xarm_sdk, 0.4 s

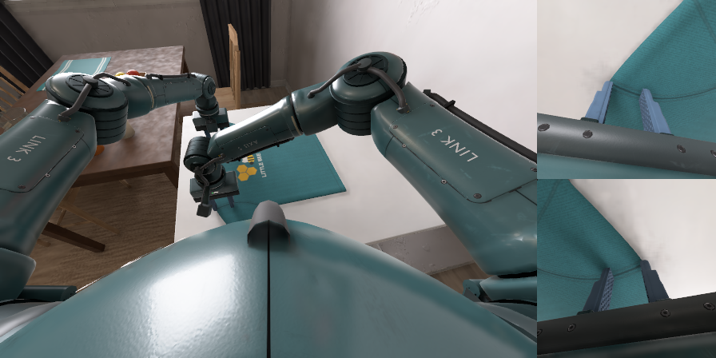R 358 133 798, 0 0 -100, -22 98 0, 38. L 625 192 800, 0 0 -100, 22 -98 -1, 38. Base. Head 0 54. Camera 102 0 1283, 58 0 -81, 0 -100 0
right.set_servo_cartesian([357.8, 133.2, 797.8, -179.9, -0.2, -167.2])
right.set_gripper_position(297)
left.set_servo_cartesian([624.6, 191.9, 799.5, -179.7, 0.2, 12.8])
left.set_gripper_position(296)
base.move(0.0, 0.0, 0.0)
head.move(0.0, 54.3)

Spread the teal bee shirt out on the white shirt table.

right.set_servo_cartesian([357.9, 133.3, 794.6, -179.9, -0.1, -167.2])
left.set_servo_cartesian([624.8, 191.7, 795.9, -179.7, 0.2, 12.7])
base.move(0.1, -0.2, 0.0)
